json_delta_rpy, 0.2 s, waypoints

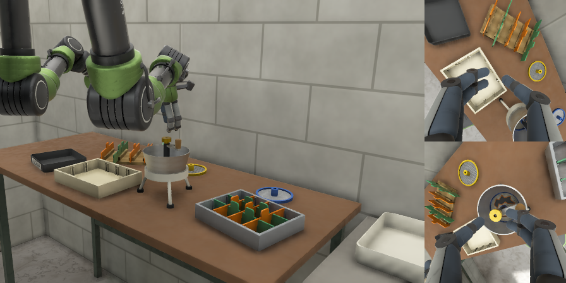R 483 225 246, 24 25 -94, -15 -94 -29, 37, tips 0 -27 146, 12 26 146, -12 26 146. L 390 505 254, 28 26 -92, 92 -35 18, 22, tips 0 20 145, 12 -19 146, -12 -19 146. Base. Camera -127 -809 497, 58 77 -25, 80 -59 3

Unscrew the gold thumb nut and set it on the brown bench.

{"right": {"position": {"x": 0.1, "y": 7.4, "z": -8.5}, "rotation": {"roll": -8.8, "pitch": 5.8, "yaw": -0.4}, "thumb": {"thumb_x": 0.0, "thumb_y": 0.1, "thumb_z": -0.3}, "index": {"index_x": 0.0, "index_y": 0.0, "index_z": -0.4}, "middle": {"middle_x": 0.0, "middle_y": 0.0, "middle_z": -0.4}}, "left": {"position": {"x": 0.1, "y": 0.2, "z": -0.2}, "rotation": {"roll": 0.0, "pitch": -0.1, "yaw": 0.0}, "thumb": {"thumb_x": 0.0, "thumb_y": -0.3, "thumb_z": 0.2}, "index": {"index_x": 0.0, "index_y": 0.0, "index_z": 0.4}, "middle": {"middle_x": 0.0, "middle_y": 0.0, "middle_z": 0.4}}, "base": {"forward": 0.2, "left": -0.1, "turn_left": 0.0}}
